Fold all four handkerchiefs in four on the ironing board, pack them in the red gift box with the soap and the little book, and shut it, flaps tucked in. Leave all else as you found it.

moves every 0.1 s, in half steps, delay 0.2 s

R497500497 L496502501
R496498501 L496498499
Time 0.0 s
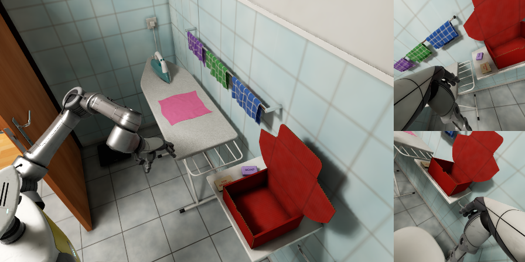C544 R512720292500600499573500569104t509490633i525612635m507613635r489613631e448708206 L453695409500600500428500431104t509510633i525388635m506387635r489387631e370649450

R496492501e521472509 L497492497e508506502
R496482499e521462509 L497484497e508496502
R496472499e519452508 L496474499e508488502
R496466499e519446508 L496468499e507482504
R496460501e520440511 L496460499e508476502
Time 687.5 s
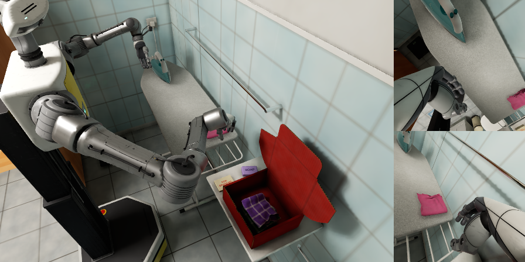C544 R519709463503600507537492593043t514521634i525580635m506580635r489581631e480641350 L417685589536538415515407466022t515469634i525431636m507430635r489430631e321650579

R492522552502466500500
R493524550502466500500
R493524546500466500500
R494524544500466500500m500499500
R492526541500464500500
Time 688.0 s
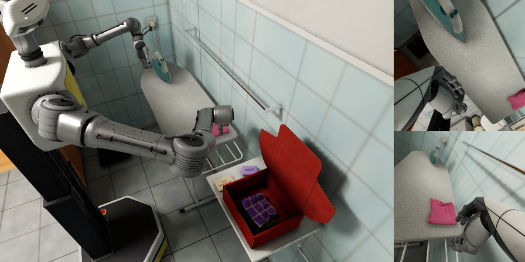C544 R518715476500600508509492599043t514521634i525580635m506580635r489581631e486635367 L417685589536538415515407466022t515469634i525431636m507430635r489430631e321650579

R490526541500464498500
R491530539500468500500
R492534535498472500500
R490540533498476500500
R492544533499478498500
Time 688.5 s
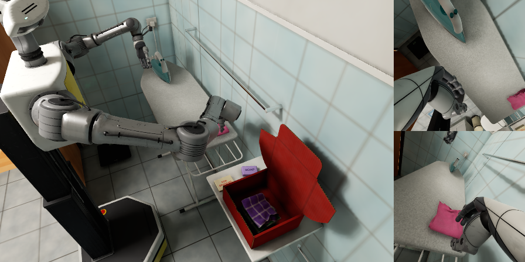C544 R516722488498600507479493597042t514521634i525580635m506579635r489581631e485643385 L417685589536538415515407466022t515469634i525431636m507430635r489430631e321650579

R492546525499480498500
R492544515499482498500
R493536504
R494528499500496500500
R497520493
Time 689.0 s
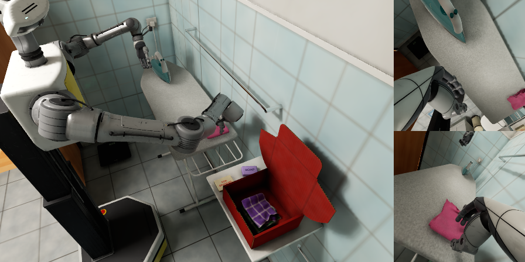C544 R515734494497600505463494593042t514521634i525580635m506579635r489581631e480652400 L417685589536538415515407466022t515469634i525431636m507430635r489430631e321650579

R497516495
R497512495
R495508497
R495504497
R497500495
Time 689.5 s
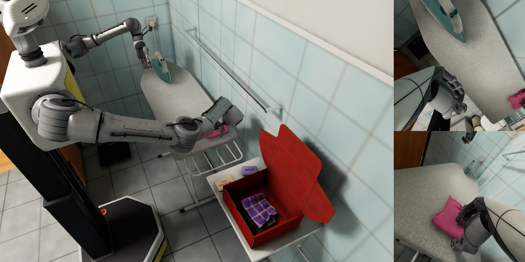C544 R515739494497600505462494592042t514521634i525580635m506579635r489581631e478655404 L417685589536538415515407466022t515469634i525431636m507430635r489430631e321650579

R497500493
hold
hold
R495496495500500498500
hold
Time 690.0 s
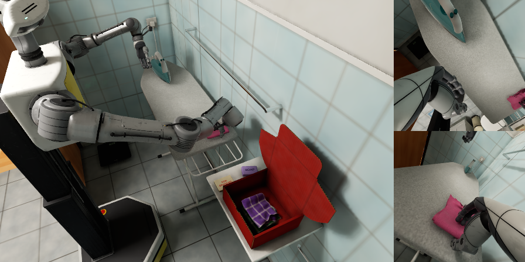C544 R515740494497600505462494592042t514521634i525580635m506579635r489581631e478656404 L417685589536538415515407466022t515469634i525431636m507430635r489430631e321650579

R495496495
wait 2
R495498495
R495502495
R495502495
R495502497
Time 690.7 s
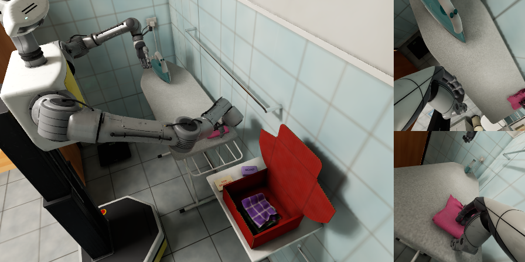C544 R515740494497600505462494592042t514521634i525580635m506579635r489581631e478656404 L417685589536538415515407466022t515469634i525431636m507430635r489430631e321650579

hold
hold
R495498495
R495500495
R495500495
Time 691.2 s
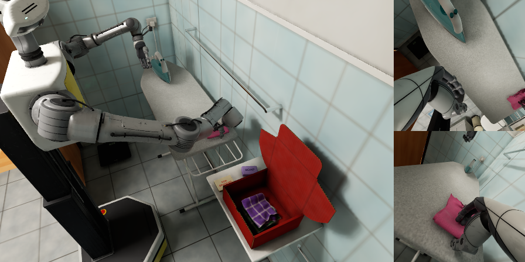C544 R515741494497600505462494592042t514521634i525580635m506579635r489581631e477656405 L417685589536538415515407466022t515469634i525431636m507430635r489430631e321650579

hold
R495500495
Rt500500501
Rr500498500
R495502497t500504500i500497500m500499500r500494500
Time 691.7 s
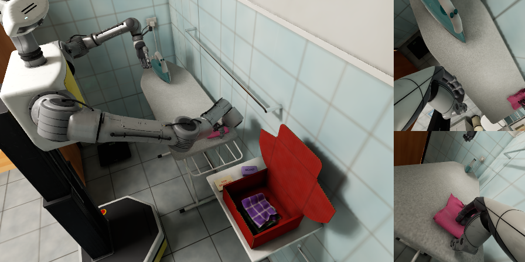C544 R515741494497600505462494592042t514522634i525580635m506579635r489581631e477656406 L417685589536538415515407466022t515469634i525431636m507430635r489430631e321650579

R492502498t501509498i499494499m500497499r500493500
R492500498t501514497i499492499m500495499
R492500500t501511498r500497500
Rt500509499i500494499m500496500r500498500
R495498497t500506499i500495499m500496500r500497500
R495498495t500506499i500495499m500496500r500497500
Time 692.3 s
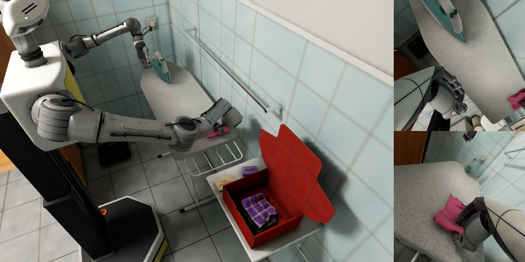C544 R515742496497600505462494592022t516535632i524572634m506574634r489573631e477657406 L417685589536537415515407466022t515469634i525431636m507430635r489430631e321650579

R495498497t499505499i500495500m500496500r500496500
R495500497t499504500i500496500m500497500
Rt499504500i500496500m500497500r500497500
R495500497t499502500m500497500r500497500
Rt499503499i500496499m500496500r500496500
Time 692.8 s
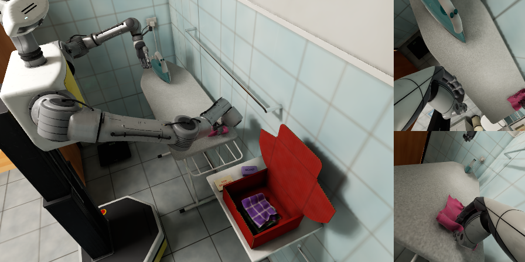C544 R514742496497600506462494592011t517541632i524566634m506569634r489568631e476657407 L417685589536538415515407466022t515469634i525431636m507430635r489430631e321650579

R493502496t499500500i500497500
R493500496t499502500i500497500r500497500
Rt499501500m500498500
R495500497t500505499i499496499m500497500r500498500
R493500496t500504499
